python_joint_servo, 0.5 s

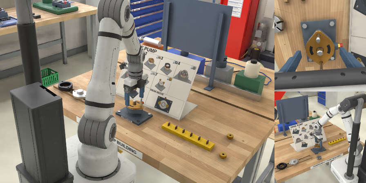R joints -29 18 121 0 41 -67, 440 206 942, 1 0 -100, 99 11 1, 95. Torso joints 481. Base. Camera -474 -720 1675, 63 62 -47, 72 -70 3
arm.servo_j([-0.498, 0.313, 2.114, -0.003, 0.710, -1.177])
arm.gripper.move(0.095)
torso.move(0.481)
base.move(0.000, 0.000, 0.000)

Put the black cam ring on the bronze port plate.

arm.servo_j([-0.618, 0.215, 1.954, 0.005, 0.971, -1.027])
arm.gripper.move(0.100)
